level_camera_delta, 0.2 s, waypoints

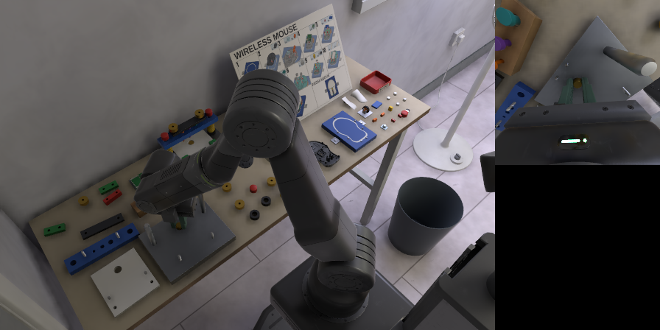R -204 910 547, 0 100 0, 99 0 -11, 16. Base. Camera 945, -2 77 63, 100 2 0

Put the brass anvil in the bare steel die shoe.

R500503500500500500484 B500500500
